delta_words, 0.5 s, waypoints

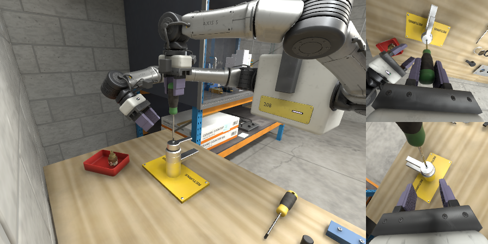R -107 218 559, 69 71 -14, -20 0 -98, 52. L -26 103 545, -2 100 -2, 72 0 -70, 28. Base. Camera 426, 1 36 93, 100 -2 0

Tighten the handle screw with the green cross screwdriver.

R right 0 L down 2 near 4 tipnear 1 cw 65 close 28 B500500500
